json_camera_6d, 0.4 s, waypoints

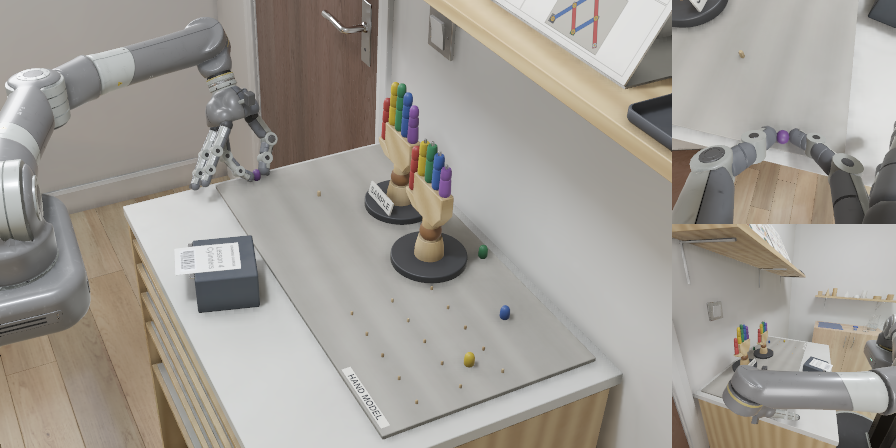R -172 -116 2019, 34 93 11, -81 35 -46, 14, tips 0 -21 176, 30 125 157, 0 16 179, -30 125 157. Base. Camera 1127, 0 -81 -59
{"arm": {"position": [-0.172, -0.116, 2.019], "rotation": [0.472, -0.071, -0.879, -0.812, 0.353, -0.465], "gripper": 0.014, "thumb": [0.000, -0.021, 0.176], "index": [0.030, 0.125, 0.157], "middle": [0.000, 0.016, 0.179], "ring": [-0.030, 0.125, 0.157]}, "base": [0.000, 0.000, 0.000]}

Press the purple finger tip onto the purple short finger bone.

{"arm": {"position": [-0.171, -0.125, 2.012], "rotation": [0.473, -0.071, -0.878, -0.812, 0.352, -0.465], "gripper": 0.000, "thumb": [0.000, 0.001, 0.166], "index": [0.030, 0.116, 0.164], "middle": [0.000, -0.016, 0.161], "ring": [-0.030, 0.116, 0.164]}, "base": [0.001, 0.000, 0.000]}
